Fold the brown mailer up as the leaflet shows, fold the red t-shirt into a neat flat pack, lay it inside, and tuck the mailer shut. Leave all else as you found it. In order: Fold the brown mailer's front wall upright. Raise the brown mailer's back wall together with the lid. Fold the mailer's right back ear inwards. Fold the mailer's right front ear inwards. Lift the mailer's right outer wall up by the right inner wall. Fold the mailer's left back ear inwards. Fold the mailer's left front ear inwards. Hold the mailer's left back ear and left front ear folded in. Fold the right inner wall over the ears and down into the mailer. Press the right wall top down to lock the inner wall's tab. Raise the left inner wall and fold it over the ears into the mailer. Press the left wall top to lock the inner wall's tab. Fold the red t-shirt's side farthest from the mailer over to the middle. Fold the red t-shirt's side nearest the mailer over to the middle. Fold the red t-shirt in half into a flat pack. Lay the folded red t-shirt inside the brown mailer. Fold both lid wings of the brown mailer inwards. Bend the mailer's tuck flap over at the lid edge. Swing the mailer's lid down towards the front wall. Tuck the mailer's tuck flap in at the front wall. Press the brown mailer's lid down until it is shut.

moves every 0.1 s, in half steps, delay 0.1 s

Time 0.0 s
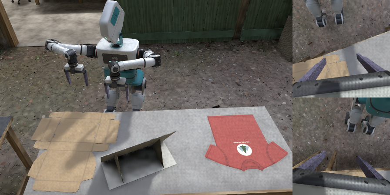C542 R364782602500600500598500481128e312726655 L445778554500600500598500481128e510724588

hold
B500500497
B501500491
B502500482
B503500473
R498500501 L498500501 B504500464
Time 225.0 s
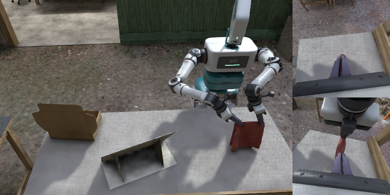C542 R631760473573568495502491400006e543736536 L661761473543590493502491400007e684701533

hold
hold
hold
hold
hold
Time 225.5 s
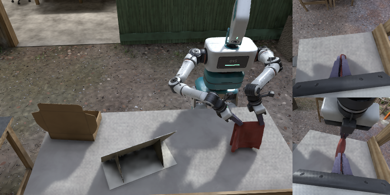C542 R631760473573568495502491400006e543736536 L661761473543590493502491400007e684701533

hold
hold
R501480502502504499500 L500478500500506500500
R502460506501508497500 L499458498501510502500
R501458510500512500500 L501456497501514502500
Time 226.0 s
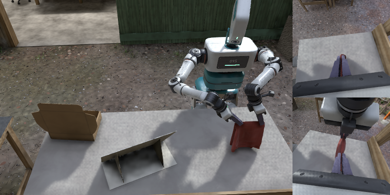C542 R631758473573568495500492400006e543736537 L661759473543590493501491400007e684700533

R503468509500514500500 L503468495500516500500
R505472509500516500500 L504472492500516500500
R504472511502516499500 L504472494500514500500
R504476513501516497500 L503476495500516500500
R506482513499518498500 L500484494500520500500
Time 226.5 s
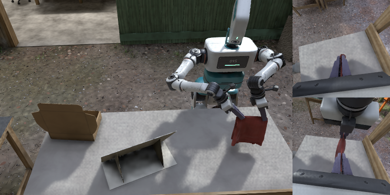C542 R632749476572568485487492401006e539732539 L662749472540591487487492401007e686694535

R508486512500520500500 L502486493500520500500
R508486512500520500500 L502484493500520500500
R506486513500518500500 L502486493500520500500
R506486513500518500500 L502486493500520500500
R508486512500520500500 L502486493500520500500
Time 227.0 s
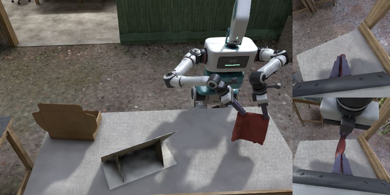C542 R634744479568568472469492405006e534729541 L662745470537591480469492405007e691691536

R508486512500520500500 L500486494500520500500
R506488513500520500500 L498490494500520500500
R508494512501520502500 L498494494498520501500
R510496511501520502500 L499496496498520501500
R512496511500520500500 L498496494500520500500
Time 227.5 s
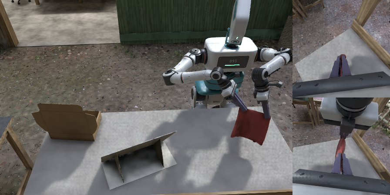C542 R636741483561568459452491413006e534725542 L662742468533590473452491413007e696688537

R510496511500520500500 L498496494500520500500
R510494511500520500500 L496496495498520501500
R511496513500520500500 L499494496498520501500
R510496511500520500500 L499496496501520502500
R510496511499520503500 L497496497501520502500
